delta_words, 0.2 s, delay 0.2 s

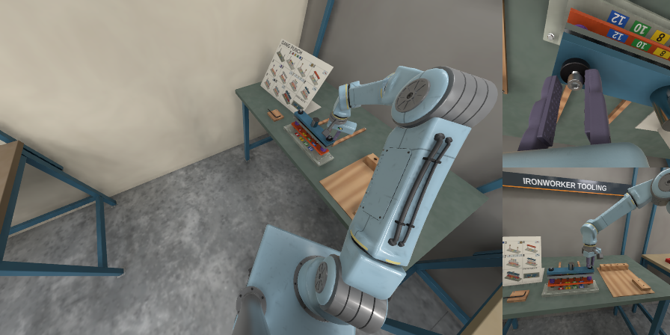R 348 551 532, 0 100 0, -88 0 47, 24. Camera 700, 0 84 54, 100 0 0

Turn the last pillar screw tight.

R near 8 ccw 52
